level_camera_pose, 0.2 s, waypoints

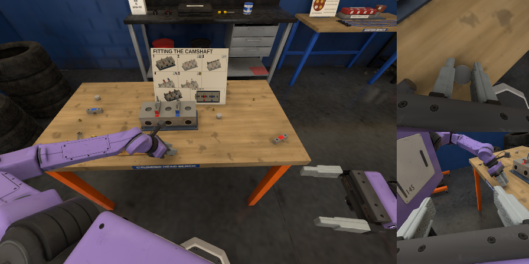R 247 339 114, -98 17 14, 14 -1 99, 94. L -121 584 394, 44 81 39, 66 0 -75, 28. Base. Head 22 50. Camera 618, 0 76 65, 100 0 0
R562585279402517514514499599094 L470646348544581539566500425028 B500500500 E500500

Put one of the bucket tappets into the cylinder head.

L469636354541582541572500430000
